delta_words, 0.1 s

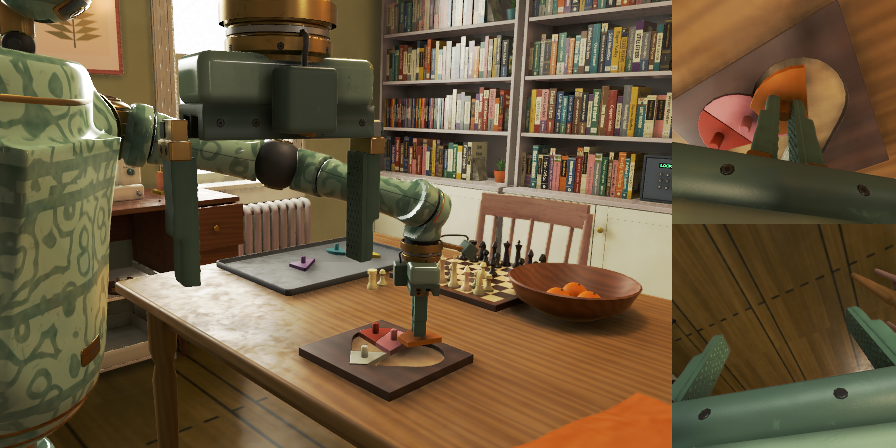R -35 92 362, 0 100 -1, 86 1 51, 110. L 144 367 935, 0 100 0, -1 0 -100, 10. Base. Camera 420, 0 20 98, 100 -1 0

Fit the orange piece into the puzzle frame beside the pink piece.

R right 0 L right 1 down 10 tipaway 0 close 10 B500500500
